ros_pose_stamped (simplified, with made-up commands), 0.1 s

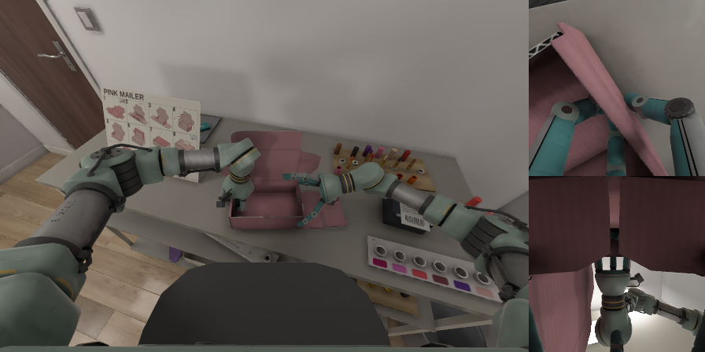R 481 -88 92, -3 95 -31, -87 13 48, 142, tips 0 -98 136, 81 48 139, -79 45 141. L 487 98 24, 0 17 -98, -2 98 17, 3, tips 0 16 144, 5 -4 141, -5 -4 141. Base. Head 0 49. Camera 102 -1 616, 66 0 -75, 0 -100 0
right_pose: {position: {x: 0.4809, y: -0.0880, z: 0.0922}, orientation: {x: -0.414, y: 0.695, z: 0.513, w: 0.287}}
right_gripper: {position: 0.1421}
right_thumb: {thumb_x: 0.0000, thumb_y: -0.0977, thumb_z: 0.1364}
right_index: {index_x: 0.0815, index_y: 0.0476, index_z: 0.1387}
right_middle: {middle_x: -0.0785, middle_y: 0.0453, middle_z: 0.1405}
left_pose: {position: {x: 0.4867, y: 0.0984, z: 0.0242}, orientation: {x: -0.010, y: 0.996, z: 0.087, w: 0.002}}
left_gripper: {position: 0.0034}
left_thumb: {thumb_x: 0.0000, thumb_y: 0.0163, thumb_z: 0.1440}
left_index: {index_x: 0.0054, index_y: -0.0040, index_z: 0.1407}
left_middle: {middle_x: -0.0045, middle_y: -0.0040, middle_z: 0.1411}
base: {forward: 0.0000, left: 0.0000, turn_left: 0.000}
head: {pan: 0.003, tilt: 0.851}

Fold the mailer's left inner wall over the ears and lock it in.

right_pose: {position: {x: 0.4812, y: -0.0872, z: 0.0917}, orientation: {x: -0.413, y: 0.694, z: 0.515, w: 0.287}}
right_thumb: {thumb_x: -0.0010, thumb_y: -0.0937, thumb_z: 0.1384}
right_index: {index_x: 0.0795, index_y: 0.0446, index_z: 0.1407}
right_middle: {middle_x: -0.0795, middle_y: 0.0453, middle_z: 0.1406}
left_pose: {position: {x: 0.4865, y: 0.0987, z: 0.0083}, orientation: {x: -0.005, y: 0.992, z: 0.127, w: 0.002}}
left_gripper: {position: 0.0218}
left_thumb: {thumb_x: 0.0000, thumb_y: -0.0106, thumb_z: 0.1270}
left_index: {index_x: -0.0195, index_y: 0.0111, index_z: 0.1179}
left_middle: {middle_x: 0.0215, middle_y: 0.0120, middle_z: 0.1171}
base: {forward: 0.0000, left: 0.0001, turn_left: 0.000}
